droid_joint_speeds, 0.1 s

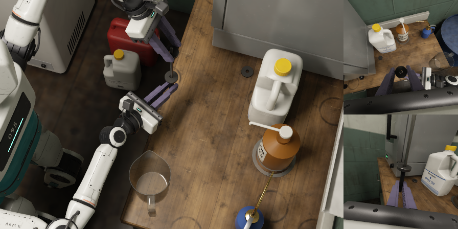R joints 73 -3 -88 84 -157 26 -128, 483 321 129, 39 88 -26, 92 -40 0, 11. L joints -18 128 50 94 -62 84 -153, 487 320 358, 47 -5 -88, -10 -99 0, 39. Torso joints 364. Camera 716 -372 1702, -12 36 -93, 95 30 -1

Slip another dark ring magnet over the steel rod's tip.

[0.00, 0.01, 0.00, 0.01, 0.00, 0.00, 0.00, 0.99, -0.03, -0.22, -0.16, 0.45, -0.22, -0.27, 0.20, 0.77, 0.000]
